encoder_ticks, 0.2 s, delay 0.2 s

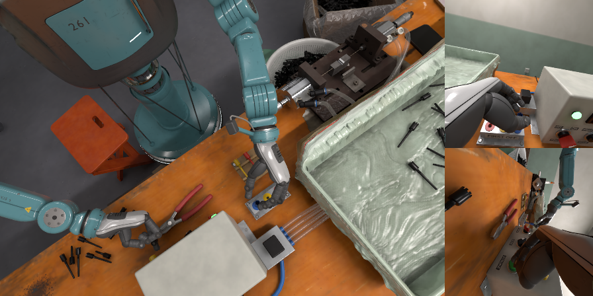R joints 72 46 -95 83 -13 4 19, 626 -183 787, 80 5 -59, -3 100 4, 0, tips 21 44 80, 18 48 125, 6 44 74. L joints 41 15 -29 77 29 -40 63, 668 84 822, 26 -74 -62, -94 -35 3, 21, tips 15 -29 125, 21 -65 125, 4 -65 125. Torso joints 256. Camera 770 47 1448, -38 5 -93, 51 84 -16
2865,2576,967,2991,1905,2092,2264,0,21,44,80,18,48,125,6,44,74,2517,2213,1716,2927,2380,1591,2763,21,15,-29,125,21,-65,125,4,-65,125,256

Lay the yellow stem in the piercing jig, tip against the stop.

2864,2576,967,2991,1905,2092,2264,0,21,44,80,17,48,124,6,44,74,2656,2335,1567,2897,2794,1507,2296,16,15,-32,124,21,-63,125,4,-63,125,256
